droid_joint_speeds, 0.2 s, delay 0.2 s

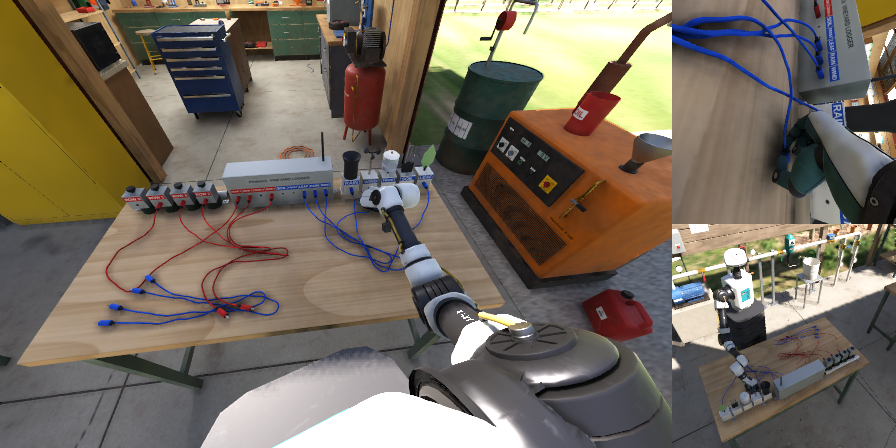R joints 25 22 76 34 -57 -63, 602 -398 5, 36 -37 -86, 72 70 0, 4, tips 18 32 107, 18 59 108, 6 43 74, -10 40 66, -21 39 60. Torso joints 395. Base. Head -22 48. Camera 71 -34 635, 61 -25 -75, -37 -93 0

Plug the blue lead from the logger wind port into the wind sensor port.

[0.00, 0.00, 0.00, 0.00, 0.00, 0.00, 1.00, -0.001, 0.009, 0.001, 0.003, -0.011, -0.007, 0.000, 0.000, -0.009, 0.000, 0.000, -0.009, 0.004, 0.003, -0.009, 0.000, 0.000, 0.000, 0.00, 0.00, 0.00]
